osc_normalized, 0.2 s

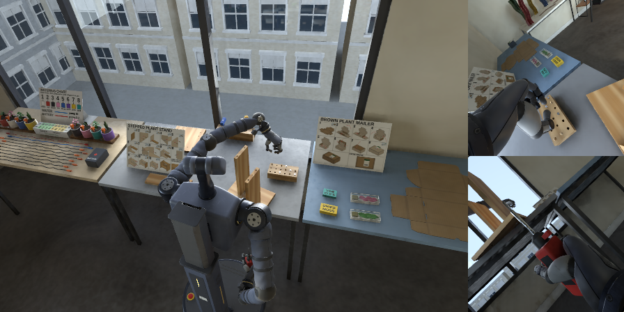R 129 -122 625, 69 72 7, 68 -68 27, 0, tips 24 33 125, 21 47 113, 6 33 95, -8 32 95, -26 44 104. L 582 -129 1016, -11 0 -99, 5 100 0, 5, tips 17 -31 105, 19 -59 106, 6 -44 73, -10 -40 65, -21 -39 59. Base. Camera -691 -540 2225, 66 34 -67, 40 -91 -8

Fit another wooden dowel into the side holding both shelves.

[0.000, 0.000, 0.000, 0.000, 0.000, 0.000, 1.00, 0.000, 0.000, 0.000, 0.000, 0.000, 0.000, 0.000, 0.000, 0.000, 0.000, 0.000, 0.000, 0.000, 0.000, 0.000, 0.147, 0.050, -0.237, 0.005, -0.046, 0.093, 0.85, -0.003, 0.017, 0.011, -0.003, -0.026, 0.012, 0.000, 0.000, 0.000, -0.001, 0.001, 0.006, 0.000, 0.000, 0.006, 0.000, 0.000, 0.000]
